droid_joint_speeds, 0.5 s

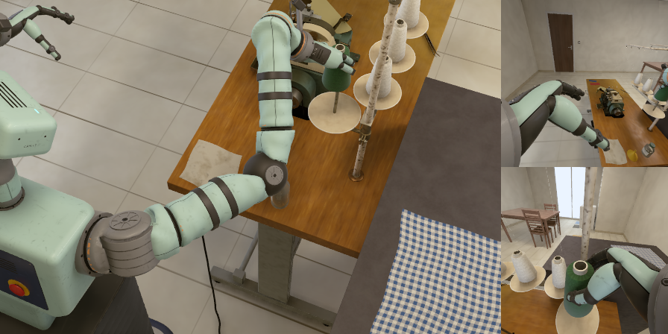R joints 77 53 -22 74 135 142 -122, 653 -450 422, 63 -14 -76, -23 -97 0, 43, tips 13 9 105, 17 63 105, 3 66 105. L joints 113 70 -39 131 -127 105 -87, 374 55 558, 25 -70 -67, -96 -29 -5, 81, tips 13 10 103, 18 -89 104, 3 -89 105. Torso joints 224. Camera -363 -681 1530, 51 23 -83, 39 -92 -1

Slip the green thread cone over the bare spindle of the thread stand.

[-0.01, -0.01, 0.03, -0.02, 0.01, -0.05, 0.01, 0.65, 0.000, 0.000, 0.000, 0.000, 0.000, 0.000, 0.000, 0.000, 0.000, 0.00, 0.00, 0.00, 0.00, 0.00, 0.00, 0.00, 0.00, 0.000, 0.000, 0.000, 0.000, 0.000, 0.000, 0.000, 0.000, 0.000, 0.000]
